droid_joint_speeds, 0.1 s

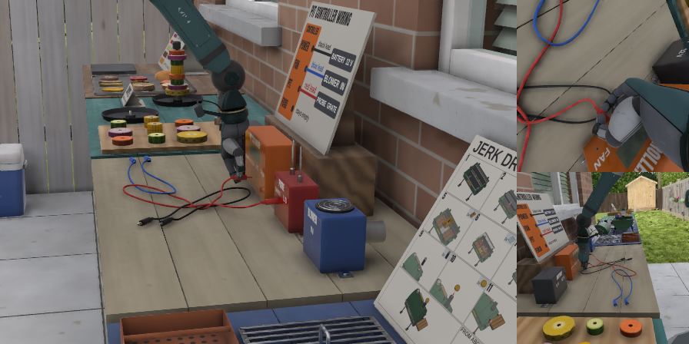R joints 22 74 69 28 -92, 604 -259 32, -9 -61 -79, 36 72 -60, 1, tips 17 35 106, 19 55 108, 7 46 62. Torso joints 788. Base. Camera -381 -1611 514, 59 77 -26, 80 -61 1

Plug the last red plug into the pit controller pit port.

[0.00, 0.02, -0.05, -0.02, -0.06, 0.99, 0.000, 0.000, 0.000, 0.000, 0.000, 0.000, 0.000, 0.000, 0.000, 0.000, 0.000, 0.000, 0.00]
